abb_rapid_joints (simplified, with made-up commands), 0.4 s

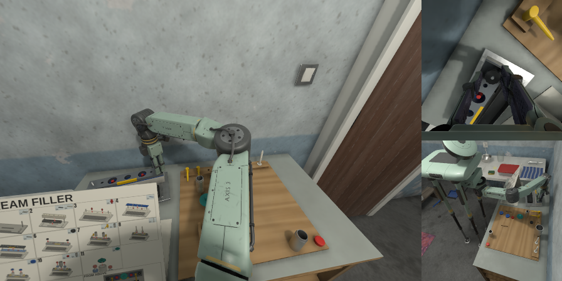R joints 26 106 -95 84 -73 87 108, 781 161 875, 0 0 -100, -79 -62 -1, 38. Torso joints 612. Base. Head -9 34. Camera 244 -13 1361, 82 -12 -55, -15 -99 0
MoveAbsJ [26.1,106.4,-95.0,83.6,-73.2,86.7,108.3], v10, fine, tool0;
g_MoveTo 37.9;
Set_torso [612.0];
Set_base [0.0,0.0,0.0];
Set_head [-8.6,33.7];

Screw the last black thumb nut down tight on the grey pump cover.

MoveAbsJ [26.4,107.7,-93.9,83.1,-72.0,88.1,107.8], v40, fine, tool0;
Set_base [-0.1,-0.2,0.0];
